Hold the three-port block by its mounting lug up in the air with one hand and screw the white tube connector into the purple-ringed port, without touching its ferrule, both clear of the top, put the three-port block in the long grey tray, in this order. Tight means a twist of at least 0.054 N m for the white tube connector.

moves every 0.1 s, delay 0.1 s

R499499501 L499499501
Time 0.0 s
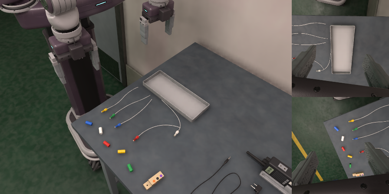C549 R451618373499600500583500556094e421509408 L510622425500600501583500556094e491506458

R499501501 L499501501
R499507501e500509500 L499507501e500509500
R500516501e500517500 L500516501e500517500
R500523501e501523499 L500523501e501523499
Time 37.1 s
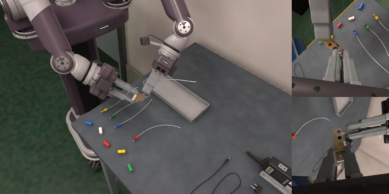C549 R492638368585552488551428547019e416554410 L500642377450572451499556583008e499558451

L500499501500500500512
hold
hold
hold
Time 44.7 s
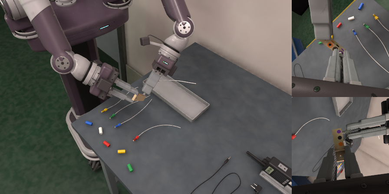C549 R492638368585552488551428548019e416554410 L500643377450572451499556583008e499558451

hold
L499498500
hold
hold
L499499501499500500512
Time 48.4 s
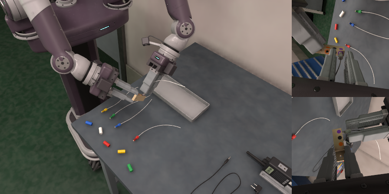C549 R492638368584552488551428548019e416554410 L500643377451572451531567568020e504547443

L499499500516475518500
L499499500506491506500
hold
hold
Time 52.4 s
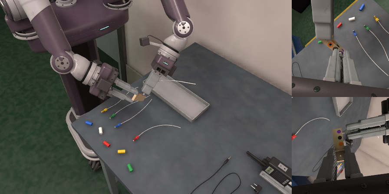C549 R492638368585552488551428548019e416554410 L500643377450572451499556583008e499557450

hold
L499499501500500500512
hold
hold
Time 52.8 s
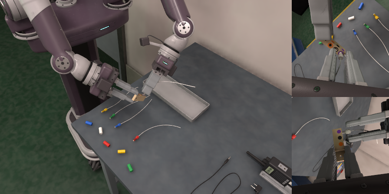C549 R492638368584552488551428548019e416554410 L500643377450572451499555583020e499558450

L499499501507489508500
L499499501519471520500
L500499501527460528500
L500500501530456530500
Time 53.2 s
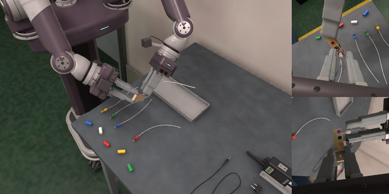C549 R492638368584552488551428548019e416554410 L500642377450572451468537587020e499557450

L500500501530456530500
L499499501530456530500
L499499501530456530500
L499499501530456530500
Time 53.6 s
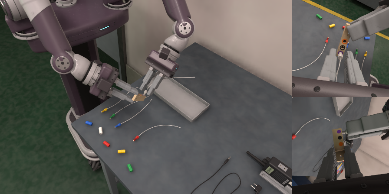C549 R492638368584552488551428548019e416554410 L500643377450572451415471544020e501554448

L499499501530456530500
L499499501530456530500
L499499500529456530500
L499500501530456530500
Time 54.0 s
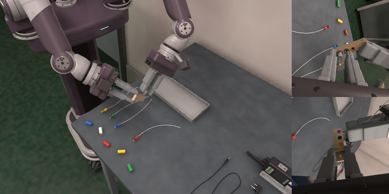C549 R492638368584552488551428548019e416554410 L500643377450572451427435478020e502552446

L500499501530456530500
L500499501530456530500
L499499501530456530500
L499500501530456530500
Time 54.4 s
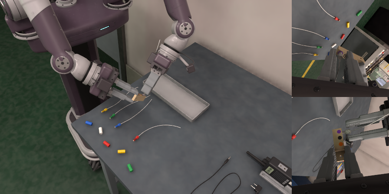C549 R492638368584552488551428548019e416554410 L500643377450572451491440420020e503550445

L499499500529457530500
L499499501529456530500
L500499501530456531500
L499499501530456531500
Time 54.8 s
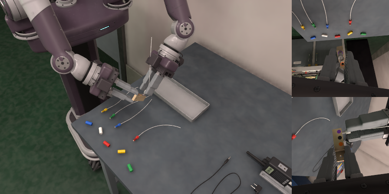C549 R492638368584552488551428548019e416554410 L500643377451572451562489422020e503549444

L499499501530457530500
L499499501530456530500
L499499501530456531500
L499499500530456531500
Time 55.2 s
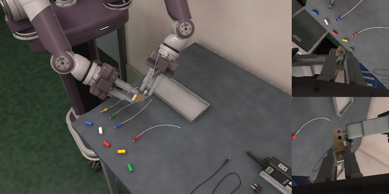C549 R492638368584552488551428548019e416554410 L500643377451572451587546480020e504548443

L500500500530456531500
L500499501530456530500
L499499502530456530500
L499499501530456530500
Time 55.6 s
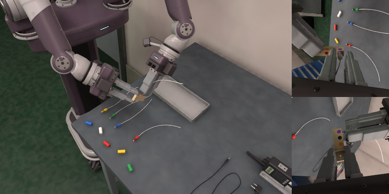C549 R492638368584552488551428548019e416554410 L500643377451572451539568561020e504547443

L499499500522468523500
L500499500510484511500
L500499501
L499499502500500500500
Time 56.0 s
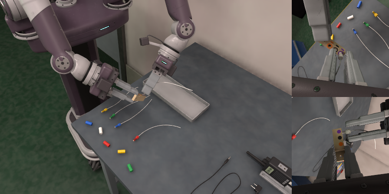C549 R492638368584552488551428548019e416554410 L500643377451572451504558581020e504547442

L499499501
hold
hold
L499499501500500500491
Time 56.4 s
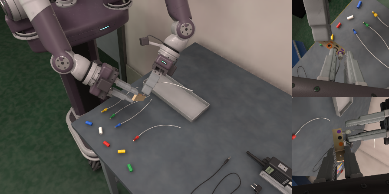C549 R492638368584552488551428548019e416554410 L500643377450572451505558581020e504547442

hold
L499499501500500500495
hold
L500499501499501499500
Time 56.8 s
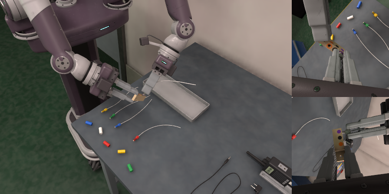C549 R492638368584552488551428548019e416554410 L500643377450572451505558581008e504547442

L500499501491513491500
L499499501480529480497
L499499501472540472497
L499499501470544470497
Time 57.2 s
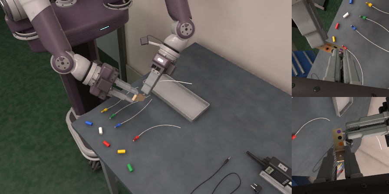C549 R492638368585552489551428548019e416554410 L500643377450572451545570556008e504548443

L500499501470544469497
L500499501470544469497
L499499500470544469500
L499499500470544469500
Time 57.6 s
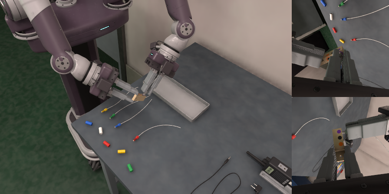C549 R492638368585552489551428547019e416554410 L500643377450571451584554493008e504548443

L499499501470544470500
L499499501470544469500
L499499501470543469500
L499499501470543470500
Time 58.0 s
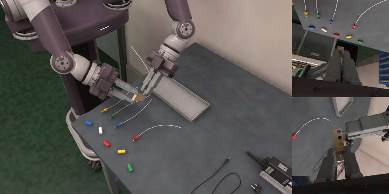C549 R492638368585552489551428547019e416554410 L500643377450572451569499428008e504549444

L499499501470544470500
L499499500470544469500
L499499501470544469500
L499499501470543470500
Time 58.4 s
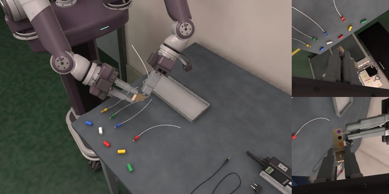C549 R492638368585552489551428548019e416554410 L500643377450572451503445416008e503550444

L499499501470544470500
L499499501470544469500
L499499501470544470500
L499499501470544470500
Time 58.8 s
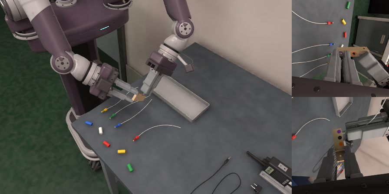C549 R492638368585552489551428548019e416554410 L500643377450572451429434476008e502551446

L499499501470544470497
L499499501470544470500
L499499501470544469500
L500499501470544470500
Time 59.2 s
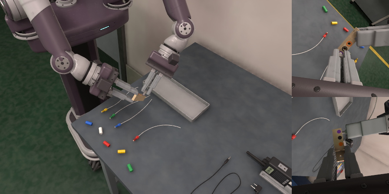C549 R492638368585552489551428548019e416554410 L500643377450572451416475549008e501553447

L500499501469545469500
L499500501469544470500
L499499501470544470500
L499499501471544470500
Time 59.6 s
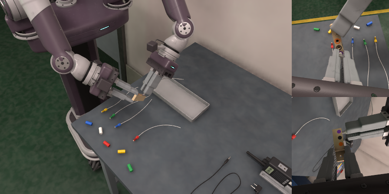C549 R492638368584552489551428548019e416554410 L500643377450571451457529586008e500555448

L499499501479531478500
L499499501490514490500
hold
hold
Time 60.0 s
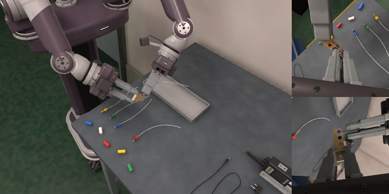C549 R492638368584552488551428548019e416554410 L500643377450572451499556583008e499557450

L500500501500500500497
L500500501500500500497
L499499501500500500532
hold
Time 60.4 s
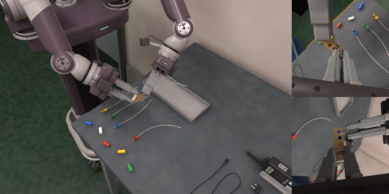C549 R492638368584552488551428548019e416554410 L500643377450572451498555583026e499558450

hold
hold
L501498502
L504493505
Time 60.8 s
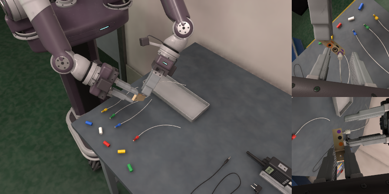C549 R492638368584552488551428548019e416554410 L500643377450572451498555583040e499558451

R499500500 L509486510
R497503498 L514477516
R495506497501500500500 L519469520
R494511499504501500500 L522463522
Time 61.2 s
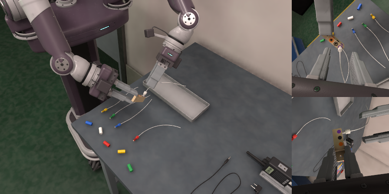C549 R491639367584552489551428547019e416555408 L506634383450572451498556583040e500552456

R497515504509502501500 L523459522
R505517519520503502500 L524456521
R514517534531504505500 L525452521
R520517544537506508500 L525451521
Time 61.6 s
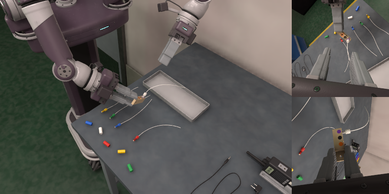C549 R492646371583555497554421529019e418557406 L515619390450571451498556583040e500546462

R521517549539508511500 L523454519
R521517551540510514500 L518463515
R520516550539512517500 L512474511
R520517550538513521500 L506486506
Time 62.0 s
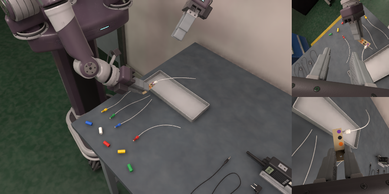C549 R503654394572565524569434471019e433558405 L524601398450572451498556583040e502540468

R520517550536515523500
R519517548533516525500
R517517544529516525500
R512518534521513520500
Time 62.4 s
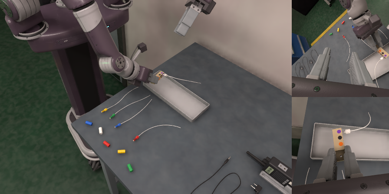C549 R510661411558571541574476437019e444561407 L525600398450572451498556583040e502540468

R507519523513509514500
R503516510506505506500
R500512503502502502500
hold
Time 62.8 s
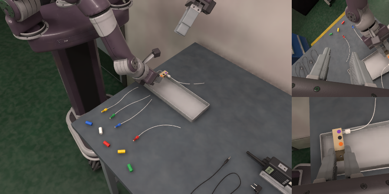C549 R514669419550573547568501427019e452567409 L525600398450571451498556583040e502540468

hold
hold
hold
R498500500
R498500499
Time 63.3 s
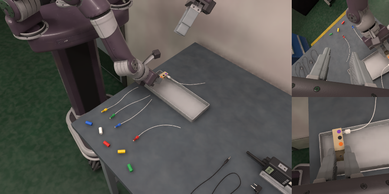C549 R514670419550573547568501427019e452568409 L525600398450571451498556583040e502540468

hold
hold
hold
R500498501500505499500
R500498502500511499500
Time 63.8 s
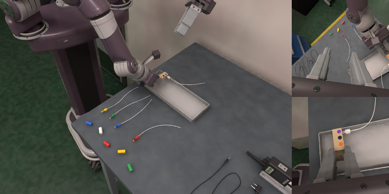C549 R514670419550573547567501426019e452568409 L525600398450571451498556583040e502540468

R501498503500518500500
R501498503500523500500
R501499503500525500500
R501499502500525500500
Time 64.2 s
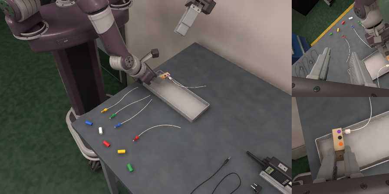C549 R515669420560572534549501413019e450566414 L525600398450571451498556583040e502540468

R501499502500526500500
R500499502500526500500
R499502502500521500500
R499506501500516500500
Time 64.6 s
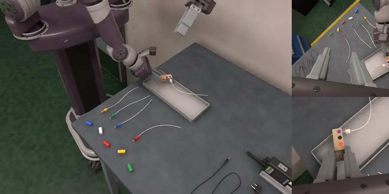C549 R516669420569572508510501401019e447565425 L525600398450571451498556583040e502540468

R499511500499509500500
R499515500499504500500
R499514500
R499509500500500499500
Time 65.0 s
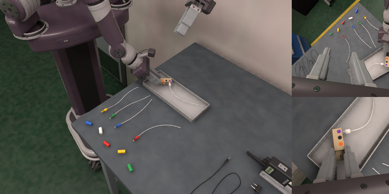C549 R516675420569573500499501400019e448570428 L525600398450571451498556583040e502540468

R499505500
R499503501
hold
R498501501
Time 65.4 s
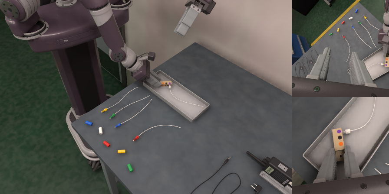C549 R516677420569572500499501400019e448572427 L525600398450571451498556583040e502540468

R498501500
hold
R498501500500500500512
hold
hold
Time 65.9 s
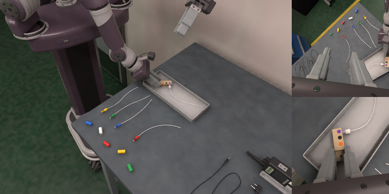C549 R516677421570572500499500400031e448572427 L525600398450571451498556583040e502540468

hold
R498500500
R497495500
R495488500
R493477500
R490467501
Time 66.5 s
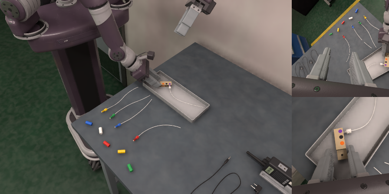C549 R515675420569572500499501400031e447570428 L525600398450571451498556583040e502540468

R486458501
R483454500
R482452500
R482453500e484477502 Le499505501
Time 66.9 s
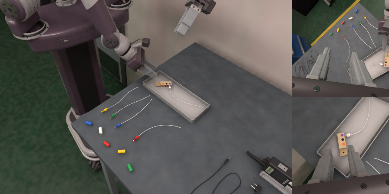C549 R510659421570572499499500400031e439556429 L525600398450571451498556583040e502540468

R485462500e478467503
R489472500e482478503
R494485500e489489502
R497495500
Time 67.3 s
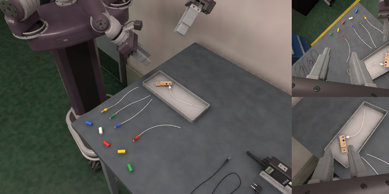C549 R504643420570572499499500400031e428542431 L525600398450571451498556583040e502541468

hold
hold
R499499501
hold
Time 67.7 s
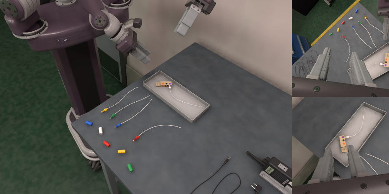C549 R504643420569572500499501400031e428542431 L525600398450571451498556583040e502540468

hold
hold
hold
hold
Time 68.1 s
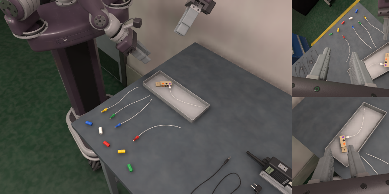C549 R504642421569572500499501400031e428542431 L525600398450571451498556583040e502540468

hold
hold
hold
hold
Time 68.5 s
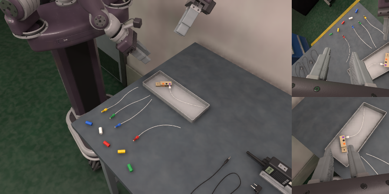C549 R504643420569572500499501400031e428542431 L525600398450571451498556583040e502540468

done
